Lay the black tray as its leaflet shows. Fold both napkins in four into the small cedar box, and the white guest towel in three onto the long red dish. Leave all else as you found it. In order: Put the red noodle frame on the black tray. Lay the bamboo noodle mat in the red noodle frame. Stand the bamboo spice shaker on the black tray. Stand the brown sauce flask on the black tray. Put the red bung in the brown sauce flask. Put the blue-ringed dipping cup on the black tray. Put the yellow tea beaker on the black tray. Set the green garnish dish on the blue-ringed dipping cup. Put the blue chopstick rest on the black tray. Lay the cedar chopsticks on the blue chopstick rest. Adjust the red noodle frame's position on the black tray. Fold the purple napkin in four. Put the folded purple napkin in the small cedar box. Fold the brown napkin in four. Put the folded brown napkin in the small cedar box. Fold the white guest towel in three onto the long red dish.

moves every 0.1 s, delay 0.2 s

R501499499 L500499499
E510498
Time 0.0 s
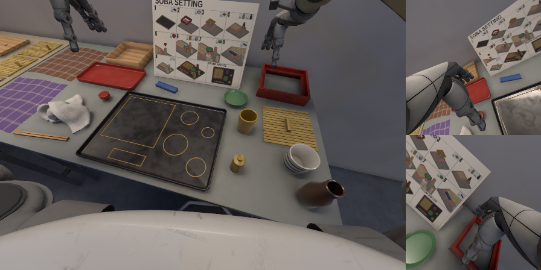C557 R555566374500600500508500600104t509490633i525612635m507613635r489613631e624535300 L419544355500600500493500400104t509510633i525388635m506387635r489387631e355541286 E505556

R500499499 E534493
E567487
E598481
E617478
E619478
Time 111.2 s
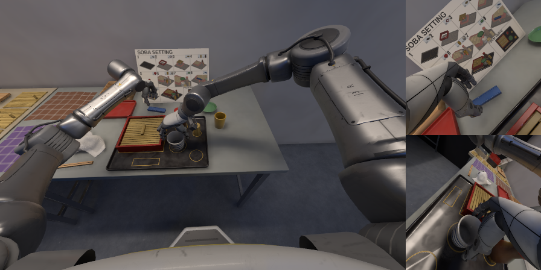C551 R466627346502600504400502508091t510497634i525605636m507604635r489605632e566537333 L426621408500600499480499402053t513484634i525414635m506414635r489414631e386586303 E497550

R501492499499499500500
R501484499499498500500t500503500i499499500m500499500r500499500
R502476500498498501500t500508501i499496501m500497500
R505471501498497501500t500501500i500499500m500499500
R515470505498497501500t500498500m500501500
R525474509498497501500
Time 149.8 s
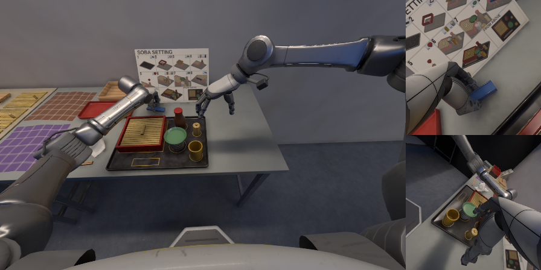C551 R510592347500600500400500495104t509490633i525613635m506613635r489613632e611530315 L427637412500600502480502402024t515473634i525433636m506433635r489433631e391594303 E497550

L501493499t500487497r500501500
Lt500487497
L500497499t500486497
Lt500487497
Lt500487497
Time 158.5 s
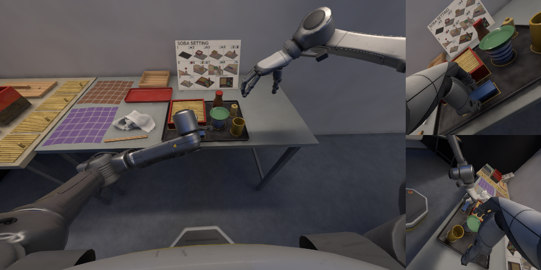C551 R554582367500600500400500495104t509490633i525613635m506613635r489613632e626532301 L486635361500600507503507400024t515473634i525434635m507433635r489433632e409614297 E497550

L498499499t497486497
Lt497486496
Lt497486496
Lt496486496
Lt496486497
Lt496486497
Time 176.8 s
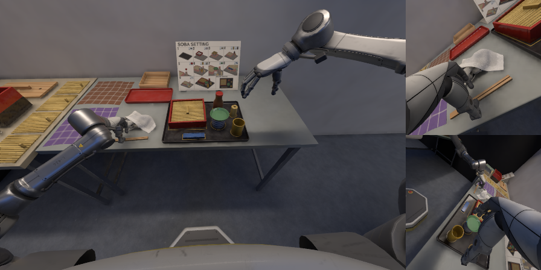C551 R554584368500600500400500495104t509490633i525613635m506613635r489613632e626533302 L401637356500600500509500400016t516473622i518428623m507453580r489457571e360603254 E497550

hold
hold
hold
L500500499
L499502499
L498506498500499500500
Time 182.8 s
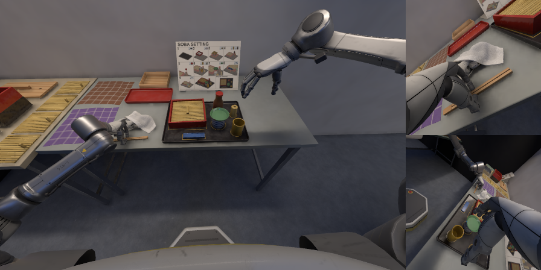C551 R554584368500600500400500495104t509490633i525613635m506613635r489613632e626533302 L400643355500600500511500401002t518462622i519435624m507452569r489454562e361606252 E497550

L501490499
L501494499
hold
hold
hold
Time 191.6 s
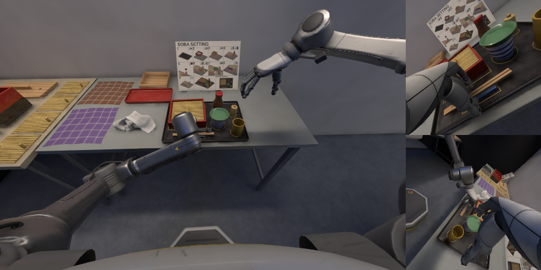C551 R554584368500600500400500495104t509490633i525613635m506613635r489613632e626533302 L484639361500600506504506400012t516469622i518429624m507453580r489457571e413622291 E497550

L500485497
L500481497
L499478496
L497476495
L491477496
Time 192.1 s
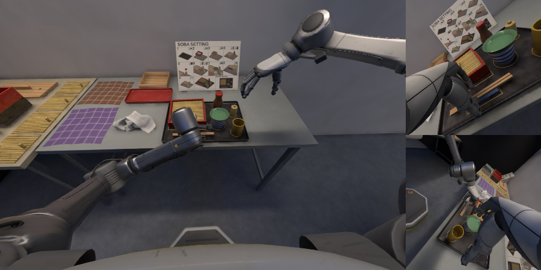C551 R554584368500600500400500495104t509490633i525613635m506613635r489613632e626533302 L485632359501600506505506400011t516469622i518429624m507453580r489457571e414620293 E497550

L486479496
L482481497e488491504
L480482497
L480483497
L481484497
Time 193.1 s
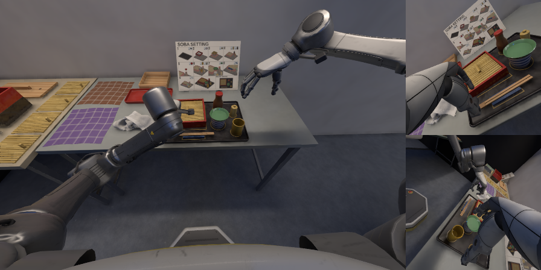C551 R554584368500600500400500495104t509490633i525613635m506613635r489613632e626533302 L469613357501600506504506400011t516469622i518429624m507453580r489457571e405614296 E497550

hold
hold
L502500502
L505502505
L509504508499499500500
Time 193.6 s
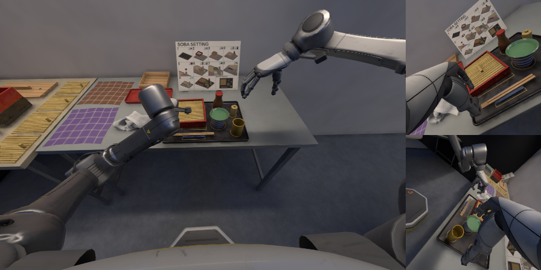C551 R554584368500600500400500495104t509490633i525613635m506613635r489613632e626533302 L468611357500600506504506400011t516469622i518429624m507453580r489457571e403613296 E497550

L512506511498499500500
L515507514
L517508515499499500500
L517508516499499500500
L516507515499499500500
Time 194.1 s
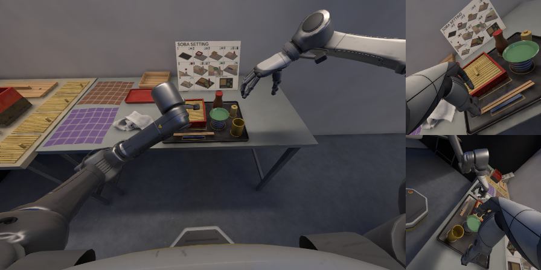C551 R554584368500600500400500495104t509490633i525613635m506613635r489613632e626533302 L474615363500600504506504400011t516469622i518429624m507453580r489457571e409612299 E497550

L516508515499499499500e513494509
L516508516499500499500
L516509515
L516512513500499500500
L515514511
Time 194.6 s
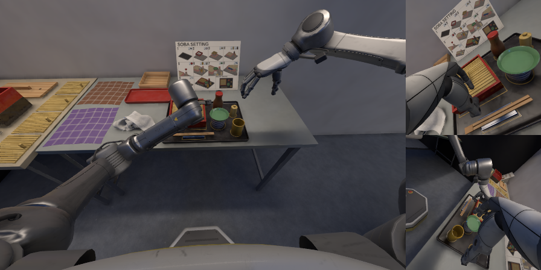C551 R554584367500600500400500495104t509490633i525613635m506613635r489613632e626533301 L484620372500600500507500400011t516469622i518429624m507453580r489457571e417610304 E497550

L514516509
L510518506
L505518503
L501515501
L500511499
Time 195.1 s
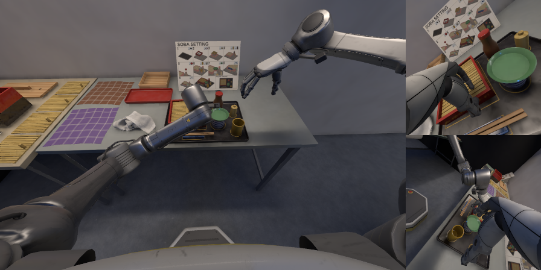C551 R554584367500600500400500495104t509490633i525613635m506613635r489613632e626533301 L491629378500600500508500400011t516469622i518429624m507453580r489457571e425610306 E497550

L499505498
hold
hold
Lt500497500i500504500
Lt501495500i501506500
Lt501495500i501506500
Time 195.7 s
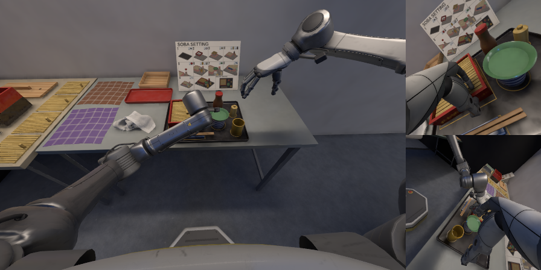C551 R554584367500600500400500495104t509490633i525613635m506613635r489613632e626533301 L492633378500600500508500400011t516469622i518429624m507453580r489457571e425612304 E497550

Lt501495500i501506500
Lt501495500i501506500
Lt501495500i501506499
Lt500501500i500506500
Lt500498499i500502499
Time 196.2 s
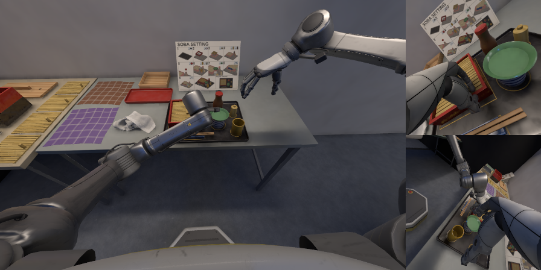C551 R554584367500600500400500495104t509490633i525613635m506613635r489613632e626533301 L492633378500600500508500400001t517462622i519438624m507453580r489457571e425612304 E497550

Lt501495498i501504497m500500498r500500498
Lt501491497i501506496m500500496r500500497
Lt501492498r500500497
Lt501492498m500500497r500500497
Lt500493498m500500497r500500497
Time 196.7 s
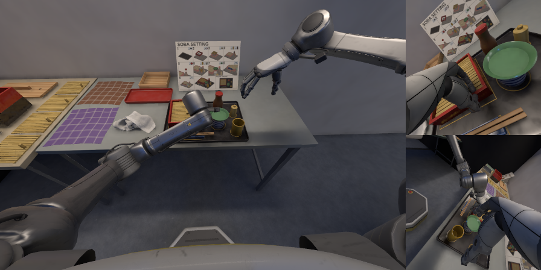C551 R554584367500600500400500495104t509490633i525613635m506613635r489613632e626533301 L492633378500600500508500400000t518461622i520441624m507453578r489457569e425612304 E497550

Lt500493497m500500497r500500497
Lt500493497m500500497r500499497
Lt500493497m500500497r500499497
hold
Lt500493498m500500497r500499497
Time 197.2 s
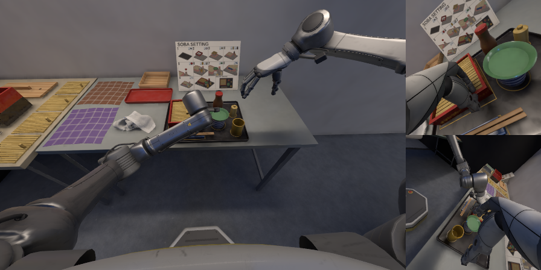C551 R554584367500600500400500495104t509490633i525613635m506613635r489613632e626533301 L492633378500600500508500400000t518461622i519441624m507453573r489456565e425612304 E497550

hold
hold
L499499498500501500500t500493498m500499498r500498499
L499499497
L499499496500501500500
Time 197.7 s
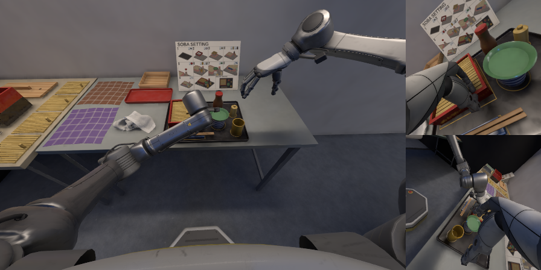C551 R554584367500600500400500495104t509490633i525613635m506613635r489613632e626533301 L492633378500600500508500400000t518461622i519441624m507453569r489455561e425612304 E497550

L499500495500501500500
L499500495500502500500t500493498m500499500
L499499495t500494498
L499499495500501499500t500494498
L499500496500501499500t500494498
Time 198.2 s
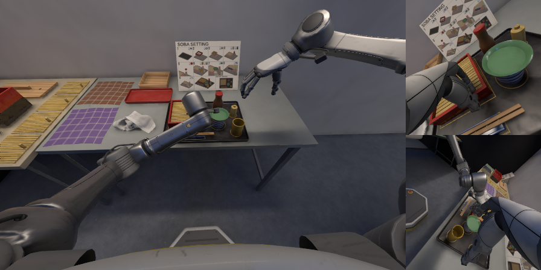C551 R554584367500600500400500495104t509490633i525613635m506613635r489613632e626533301 L492633377500600500505500400000t518460622i519440624m507452567r489453560e424613303 E497550

L499500497500501500500t500494498
L499499497t500494498
Lt500494498
Lt500494498
Lt500494498
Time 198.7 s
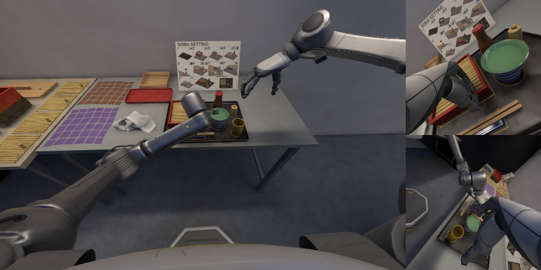C551 R554584367500600500400500495104t509490633i525613635m506613635r489613632e626533301 L491633375500600500504500400000t518460622i519440624m507451568r489453560e423613303 E497550

Lt500494498
Lt499494498i501507497
Lt499494498
Lt499494498
Lt499494497
Lt500497499i501504499
Lt500500501i500501500
Lt500501500i500499500
hold
Lt500501499i500499499
Lt500501500
Lt499505500i499495499m500500501
Lt499508500i499491500m500501506r500502505
Lr500503507
Lt499503500m500500506r500503507
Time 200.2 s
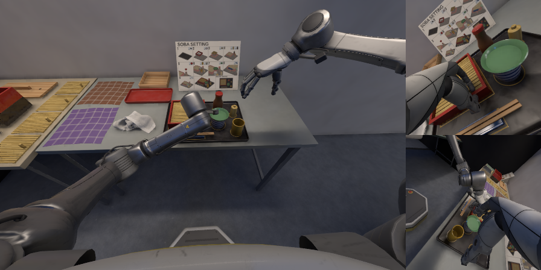C551 R554584367500600500400500495104t509490633i525613635m506613635r489613632e626533301 L491633375500600500504500400005t517465622i518435623m507451568r489453560e423613303 E497550

Li500499500m500500506r500501506
Lm499501505
Lm499501504r500500503
Lm500500502
hold
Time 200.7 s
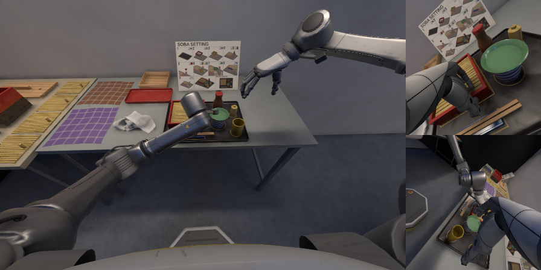C551 R554584367500600500400500495104t509490633i525613635m506613635r489613632e626533301 L491633375500600500504500400012t516469622i518429624m506453579r489456571e423613303 E497550

hold
L500492499
L500484499
L499474499e501488510
L498467499e501484513
L494462499
L488461498
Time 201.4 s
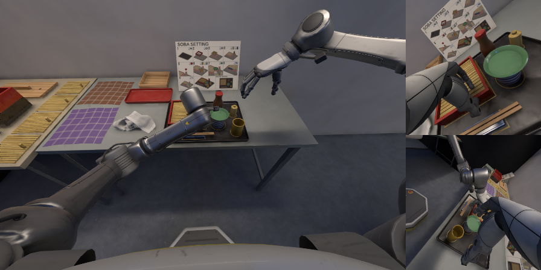C551 R554584367500600500400500495104t509490633i525613635m506613635r489613632e626533301 L492627375500600500504500400012t516469622i518429624m507453580r489457571e423611305 E497550

L478466497
L468473496
L462480496
L459485496
L458488495e469495493
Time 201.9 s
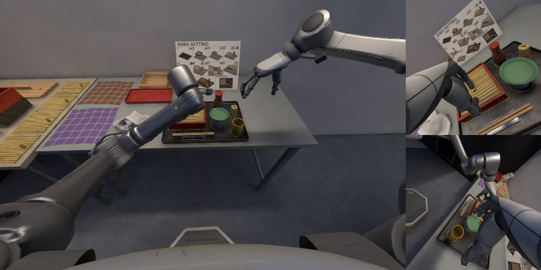C551 R554584367500600500400500495104t509490633i525613635m506613635r489613632e626533301 L483609374500600500504500400012t516469622i518429624m507453580r489457571e418604309 E497550

L458488495
L458488495
L458488495e460483491
L457488496e449470490
L458487496e456474488
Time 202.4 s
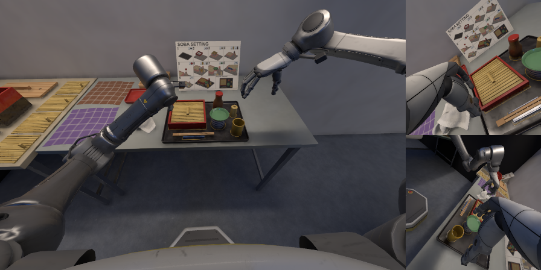C551 R554584367500600500400500495104t509490633i525613635m506613635r489613632e626533301 L461602372500600500504500400012t516469622i518429624m507453580r489457571e402602304 E497550

L461488495e470486487
L466490496e478492488
L474492497
L481494497
L490496498
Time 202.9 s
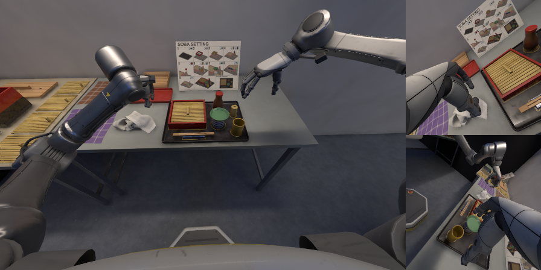C551 R554584367500600500400500495104t509490633i525613635m506613635r489613632e626533302 L440596370500600500504500400012t516469622i518429624m507453580r489457571e382592297 E497550

L497498499
hold
hold
hold
hold
R499494499e498496503 L500494499e502495501
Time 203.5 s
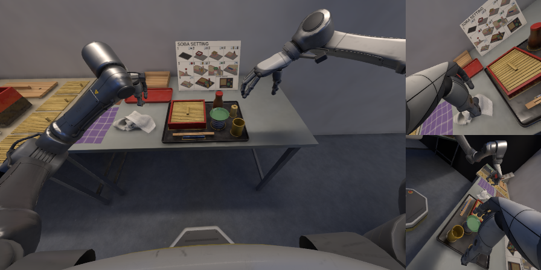C551 R554583367500600500400500495104t509490633i525613635m506613635r489613632e626533301 L434594370500600500504500400012t516469622i518429624m507453580r489457571e378591295 E497550

R500486499e498488503 L500486499e502487501
R500478498e498481503 L499479498e501480502
R500474498e498480502 L499475498e501478503
R499476498e497481503 L500476499e502478503
R499479499e498482503 L500479499e502480502
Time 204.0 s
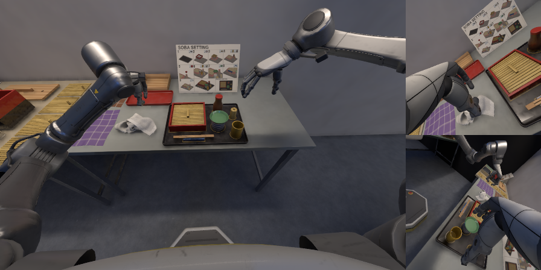C551 R554582367500600500400500495104t509490633i525613635m506613635r489613632e626533301 L434593370500600500504500400012t516469622i518429624m507453580r489457571e378592295 E497550

R499484499e498484503 L500483499e502482500
R500491499e498489503 L499491499e501488499
hold
hold
hold
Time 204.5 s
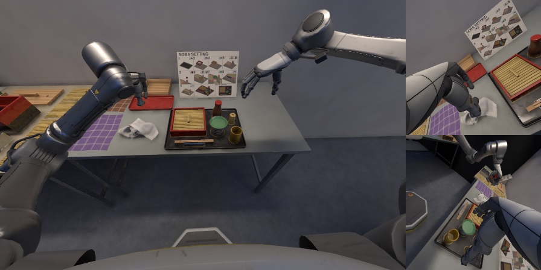C551 R554584367500600500400500495104t509490633i525613635m506613635r489613632e626533302 L434594370500600500504500400012t516469622i518429624m507453580r489457571e378591295 E497550

hold
hold
B501503500
B502509500
B503516500
B505523500
